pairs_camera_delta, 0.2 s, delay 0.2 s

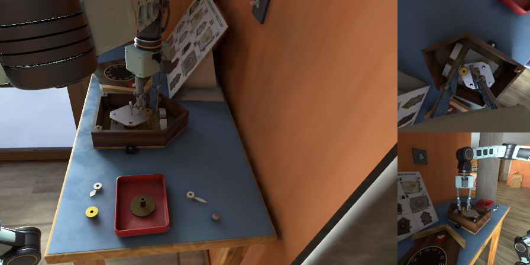R -143 -71 762, -13 74 66, -60 47 -65, 34. Camera 540, 13 -74 -66

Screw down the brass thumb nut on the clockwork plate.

position x=+0 y=+0 z=+0 rotation rx=+6.6 ry=-37.9 rz=-33.8
